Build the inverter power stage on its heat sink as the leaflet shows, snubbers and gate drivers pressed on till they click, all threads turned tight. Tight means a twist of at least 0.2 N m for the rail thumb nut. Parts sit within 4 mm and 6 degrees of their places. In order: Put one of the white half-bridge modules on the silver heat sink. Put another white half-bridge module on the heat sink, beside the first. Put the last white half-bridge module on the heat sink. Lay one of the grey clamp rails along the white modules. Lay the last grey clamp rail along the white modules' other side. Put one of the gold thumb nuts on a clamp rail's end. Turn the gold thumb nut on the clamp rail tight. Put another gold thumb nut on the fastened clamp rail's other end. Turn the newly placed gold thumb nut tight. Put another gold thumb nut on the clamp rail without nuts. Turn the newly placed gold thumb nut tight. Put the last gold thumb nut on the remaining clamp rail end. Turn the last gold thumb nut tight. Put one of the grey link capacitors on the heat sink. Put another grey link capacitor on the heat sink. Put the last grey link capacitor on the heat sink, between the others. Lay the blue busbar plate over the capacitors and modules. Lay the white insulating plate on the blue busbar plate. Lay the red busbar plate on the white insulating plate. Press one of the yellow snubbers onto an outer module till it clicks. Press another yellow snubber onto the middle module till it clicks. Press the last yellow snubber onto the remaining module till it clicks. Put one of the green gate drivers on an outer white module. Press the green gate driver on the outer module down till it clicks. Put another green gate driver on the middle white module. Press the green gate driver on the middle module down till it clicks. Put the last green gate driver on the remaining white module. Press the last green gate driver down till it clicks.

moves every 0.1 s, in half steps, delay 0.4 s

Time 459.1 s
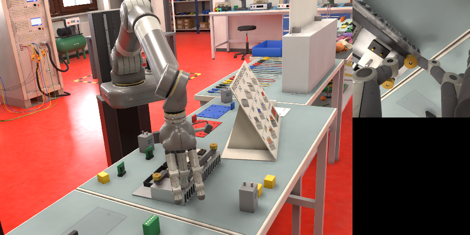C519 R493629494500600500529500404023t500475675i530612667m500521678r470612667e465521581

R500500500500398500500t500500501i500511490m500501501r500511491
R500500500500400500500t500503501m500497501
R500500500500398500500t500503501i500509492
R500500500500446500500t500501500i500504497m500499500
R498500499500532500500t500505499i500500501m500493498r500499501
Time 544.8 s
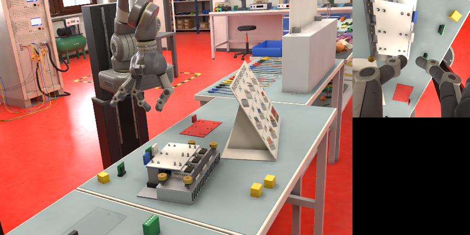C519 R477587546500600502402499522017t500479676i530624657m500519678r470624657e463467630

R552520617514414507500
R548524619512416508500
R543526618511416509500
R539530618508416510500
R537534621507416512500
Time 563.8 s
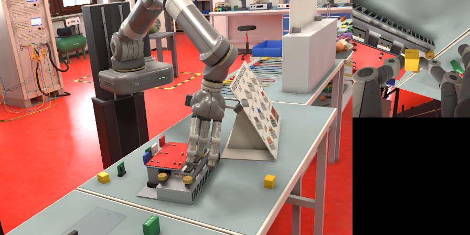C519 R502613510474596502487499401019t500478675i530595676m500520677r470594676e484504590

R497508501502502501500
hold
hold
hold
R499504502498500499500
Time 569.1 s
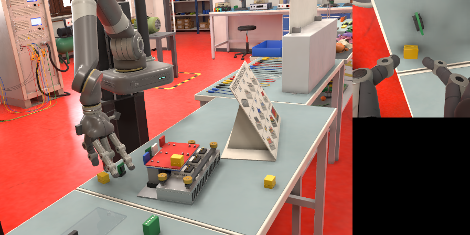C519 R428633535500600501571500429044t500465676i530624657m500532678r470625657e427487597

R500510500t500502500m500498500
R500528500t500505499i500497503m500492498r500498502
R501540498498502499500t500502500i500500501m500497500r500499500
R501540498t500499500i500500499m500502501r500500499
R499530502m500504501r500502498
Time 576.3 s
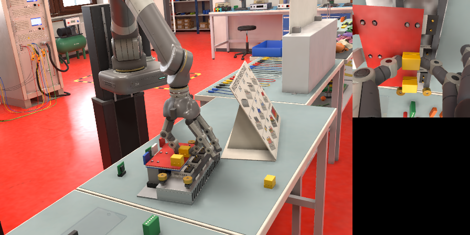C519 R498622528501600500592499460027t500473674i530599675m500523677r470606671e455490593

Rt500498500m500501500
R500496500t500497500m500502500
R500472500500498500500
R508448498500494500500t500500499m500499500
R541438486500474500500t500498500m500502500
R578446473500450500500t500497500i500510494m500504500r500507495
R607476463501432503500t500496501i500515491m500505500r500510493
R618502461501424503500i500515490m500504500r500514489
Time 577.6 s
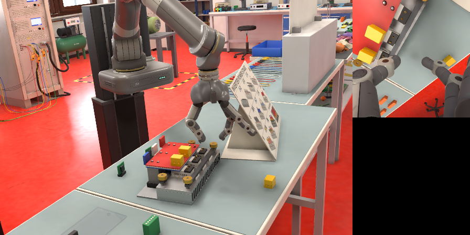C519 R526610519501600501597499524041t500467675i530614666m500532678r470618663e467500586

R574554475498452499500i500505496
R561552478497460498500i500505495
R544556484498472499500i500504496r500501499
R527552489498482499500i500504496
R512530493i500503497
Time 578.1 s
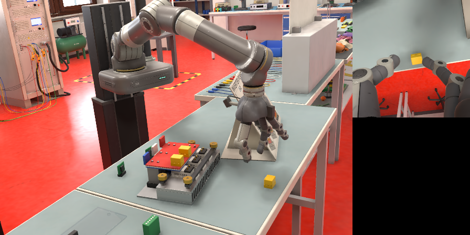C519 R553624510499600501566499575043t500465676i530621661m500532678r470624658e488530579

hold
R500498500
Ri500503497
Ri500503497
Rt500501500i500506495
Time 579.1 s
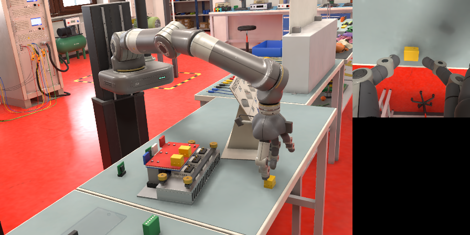C519 R560634507500600500554500584042t500466676i530622660m500532678r470625657e496545580

R499512502
R498500499
Rt500501500m500499500
Rt500504500m500494500
hold
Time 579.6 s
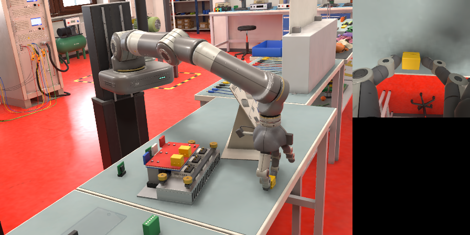C519 R560643507500600500553500585041t500467676i530624657m500531678r470624657e496550580

Rt500504500m500494500
Rt500504500m500494499
Rt500499500m500499499
Rt500512496i500496503m500480492r500497503
Rt500525490i500493506m500462482r500493506
Rt500533485i500492506m500453474r500493506
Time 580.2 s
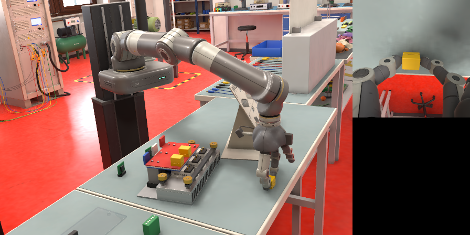C519 R560643507500600499553500585031t500471676i530625657m500525678r470624657e496550580

Ri500492506r500492506
Rt500532486i500492506r500492506
Ri500492505r500492506
Ri500492505r500492505
Ri500492505r500492505
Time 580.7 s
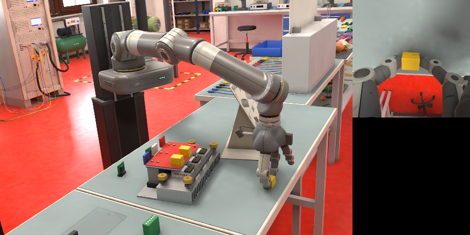C519 R560643507500600499553500585027t500473675i530616664m500523677r470617663e496550580

R499482502500502500500i500492505r500493504
R495458504500504500500i500492505r500493504
R481442511500512500500i500491504
R464440522500524500500i500494503r500495502
R457442529502530501500e447404500
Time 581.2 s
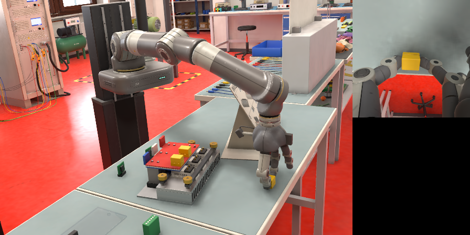C519 R560641507500600500554500584027t500473675i530604672m500523677r470605672e496548580

R447444536502538501500i500498501r500497501e440406503
R433448542502550501500r500497501e435398514
R421450550501558498500
R409456560503564499500
R403462565502570501500
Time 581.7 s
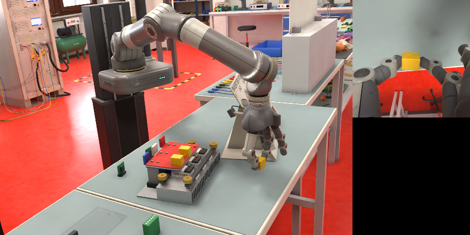C519 R550626514500600499572501569027t500473675i530595676m500523677r470597675e483523579

R399470567502574501500
R397478568504574501500
R398490566504572501500
R410506558502564501500
R439524541502546501500
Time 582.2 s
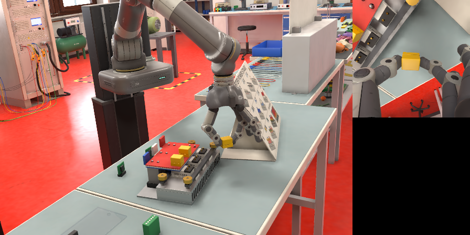C519 R525614530500600498599500512027t500473675i530594676m500523677r470595676e465494591

R466532523503526502500
R486522507
R497506501502502501500
R502500501500500500500
hold
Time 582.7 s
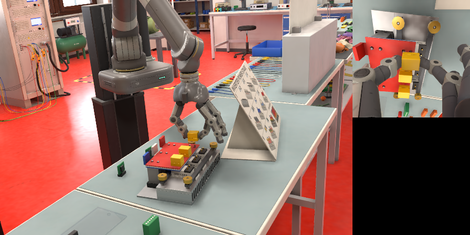C519 R504617543500600500592500462027t500473675i530594676m500523677r470595676e458482601

R500500500
hold
R500504500
R500510500
R500510500
R500508500
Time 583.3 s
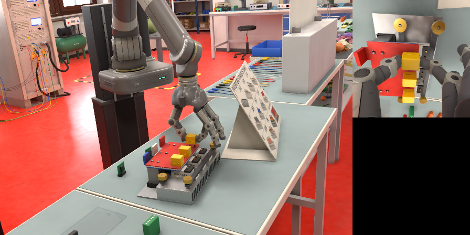C519 R504618543500600500592500461027t500473675i530594676m500523677r470595676e458483601

R500508500
R500510500
R500510500
R500506500
hold
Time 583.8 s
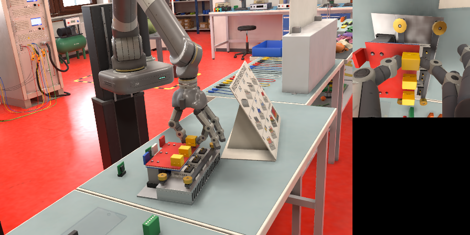C519 R504620543500600500592501461027t500473675i530594676m500523677r470595676e459484599

hold
R500510500
R499518502
R500524500
R500530500
R500534500
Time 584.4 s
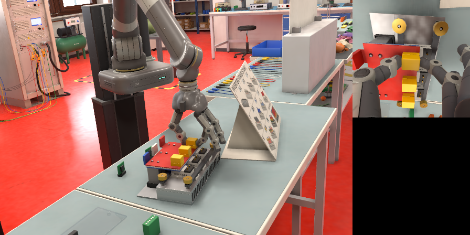C519 R504622543500600500592500461027t500473674i530594676m500523677r470595676e459485599

R498536499
R498536499
hold
R500524500
R500514500
R498506499
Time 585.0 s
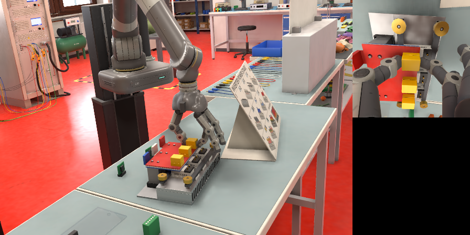C519 R504623543500600499592500461026t500474674i530594676m500523676r470595676e460485598

R498500499
R498498499
hold
hold
Rt500516495m500474490
R500500500t500499500m500499500
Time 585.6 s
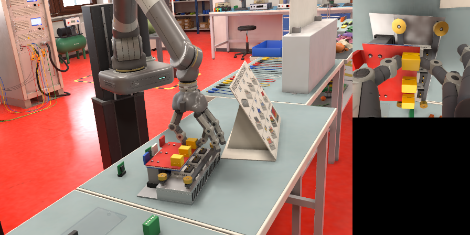C519 R504622543500600500592500461027t500473674i530594676m500523677r470595676e459485599

Rt500499500m500501500
R498502499t500498500m500502500
Rt500498500
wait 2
R499498502t500501499
R499484502m500500499
R500460500
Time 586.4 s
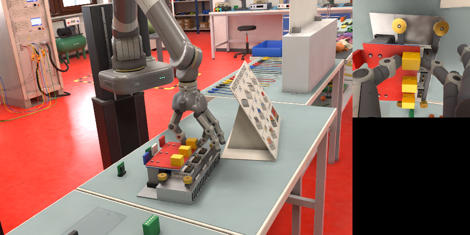C519 R504622543500600500592500461033t500470675i530594676m500526677r470595676e459485599

R480442501500516500500t500494501i500511494m500507500r500511494
R443438503500542500500t500493502i500519489m500509501r500520489
R412454501500562500500t500493502i500520488m500507501r500520488
R395480502500574500500i500518488r500517489
R388504502502582501500i500512491r500511492
R386518501502584501500i500507494r500507494
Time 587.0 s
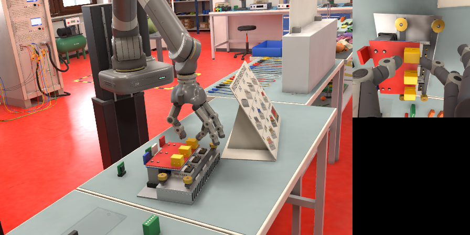C519 R501613544500600500588500453039t500468674i530600673m500530677r470601673e456478606

R385530502500582500500t500499500i500504497e471498500
R385538502500580500500r500502498
R391546501500578500500i500501499r500503497
R400556502499574502500r500503497
R420558501499558502500r500505496
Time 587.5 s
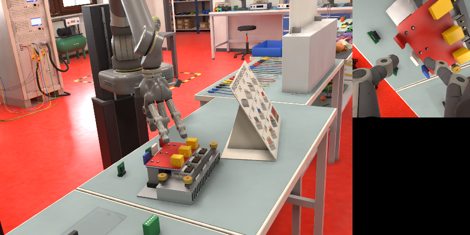C519 R470611544500600500532500405048t500463676i530623658m500535678r470622659e448474612

R448554501500536500500
R473538501499518502500
R492516502499506502500
hold
R500500500
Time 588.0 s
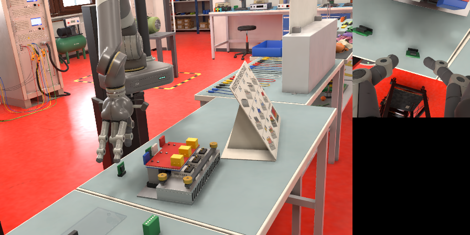C519 R444625544500600500466501406049t500463676i530624657m500535678r470621660e443479604

hold
R501510498t500501500
R503528499
R501538498
R501538498
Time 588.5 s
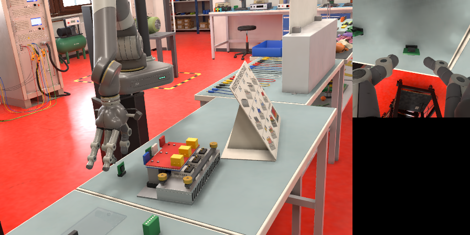C519 R442629545500600500461500408049t500463676i530624657m500535678r470623658e443480603

R500526500
hold
hold
hold
R500500500t500505500m500496500r500501499
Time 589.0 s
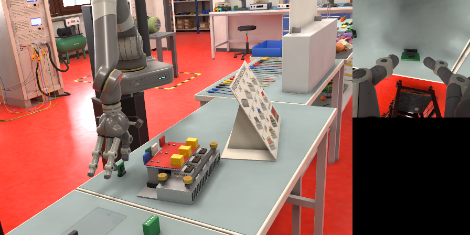C519 R442637544500600500462500408048t500463676i530624657m500535678r470623658e443485597

hold
Rt500505500m500496500
Rt500505500m500496500r500502498
Rt500505500m500496500
Rt500501500m500500501
Rt500507498i500497503m500488497r500501499
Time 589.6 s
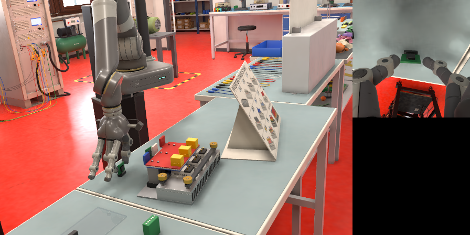C519 R442637544500600500462500408041t500467676i530624657m500532678r470623659e443485597

Rt500515495i500493506m500476492r500498502
Rt500521492i500493506m500468487r500494505
Ri500492506r500492506
Rt500521493i500492506m500468488r500492506
Ri500492506r500494504
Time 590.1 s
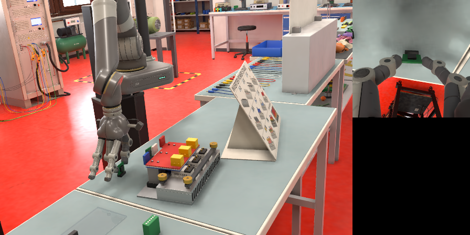C519 R442637544500600500462500408035t500470676i530623658m500529678r470621660e443485597

Ri500492505r500498501
Ri500492505m500468487
Ri500492505r500503498
R502486501i500492505
R504460501
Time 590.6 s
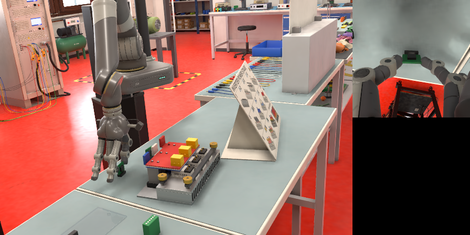C519 R442637544500600500462500408033t500472675i530611668m500528678r470607671e443485597

R520432499
R543412497
R568406495
R585412495
R600424495
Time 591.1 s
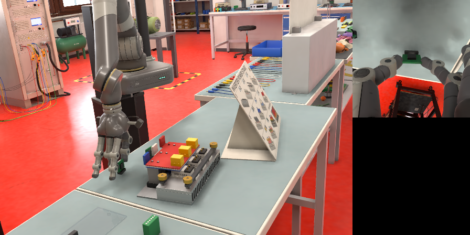C519 R443631544500600500461500408033t500472675i530600675m500528678r470605672e444480603

R608436493
R615448493
R618458493e531502504
R621472492e534510492
R624490492e544518481
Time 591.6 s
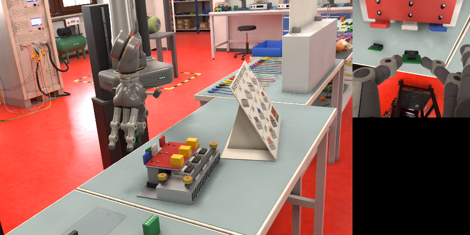C519 R465608543500600500461500408033t500472675i530599675m500528678r470605672e454472616

R618518493500500500500e549528470
R602550496
R570566496
R534566496
R508550498
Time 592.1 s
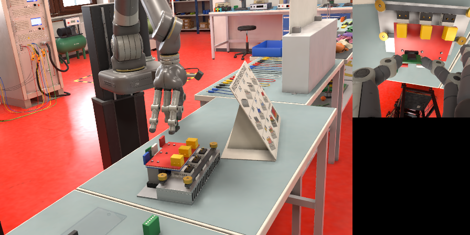C519 R499600541499600500461500408033t500472675i530599675m500528678r470605672e465476613

R498522499
hold
hold
hold
R500502500500502500500
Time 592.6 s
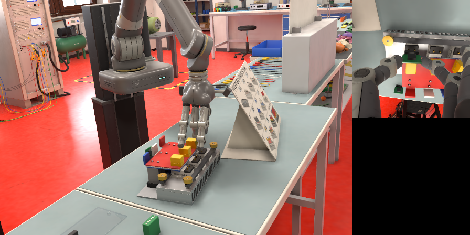C519 R512615540499600501461500408033t500472675i530599675m500528678r470605672e473483605

R500506500500504500500
R500508500
R500508500
R499508502
R499508502
